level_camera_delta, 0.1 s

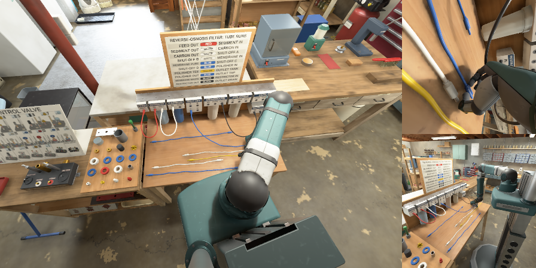R 360 981 515, 49 87 5, -9 0 100, 10, tips 17 27 106, 18 60 107, 6 44 74. Base. Head -18 58. Camera 980, 0 85 53, 100 0 0

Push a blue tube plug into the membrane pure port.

R499501499500500500499t500499500i500496500m500500500
